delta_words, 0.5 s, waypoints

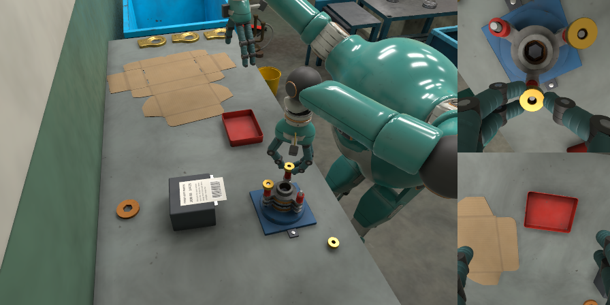R 21 443 888, 0 100 0, 39 0 -92, 126, tips 0 -75 146, 12 74 147, -12 74 147. L 143 592 561, -1 100 -1, -97 -1 25, 16, tips 0 17 144, 12 -16 146, -12 -17 146. Base. Camera 715, -1 70 72, 100 1 0

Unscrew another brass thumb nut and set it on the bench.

R right 0 L right 3 near 1 ccw 68 tipleft 1 close 14t500480491i500515494m500515494 B500500500
